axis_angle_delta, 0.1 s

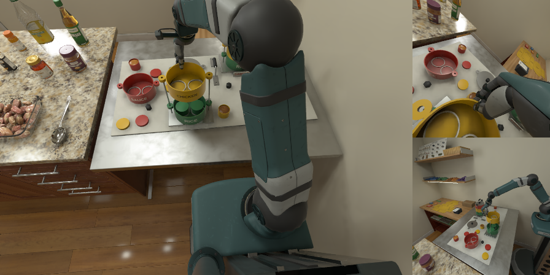R 609 221 233, -29 5 -96, 95 14 -28, 0, tips 15 41 123, 24 51 124, 7 53 124. Base. Head -4 62. Camera 4 168 764, 46 -3 -88, -7 -100 0

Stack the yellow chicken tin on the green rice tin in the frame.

position: 0.0 0.0 -0.1; rotation: -0.27 0.96 0.00 0.3; thumb: 0.8 3.7 -2.3; index: -0.6 -2.1 -1.2; middle: -0.3 -2.2 -1.6
base: 0.0 0.0 0.0
